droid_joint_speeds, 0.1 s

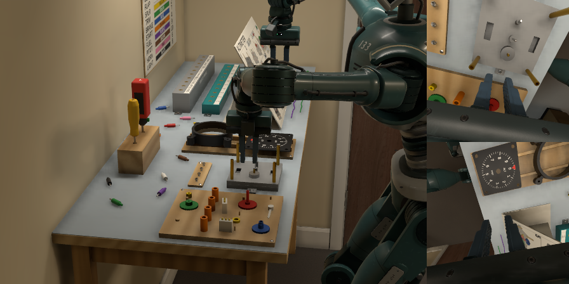R joints 136 58 -122 124 -66 85 -32, 351 -239 215, -1 -1 -100, 100 1 -1, 24. L joints 101 36 -109 115 93 -75 -10, 391 118 79, -1 0 -100, -100 -5 1, 19. Torso joints 408. Base. Camera 181 1768 809, 17 -91 -38, -98 -18 -1

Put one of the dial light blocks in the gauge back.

[0.00, -0.01, 0.00, 0.00, 0.00, 0.00, 0.01, 0.79, -0.03, 0.60, -0.07, -0.03, -0.08, -0.03, -0.39, 0.82, 0.000, 0.000, 0.000, 0.00]
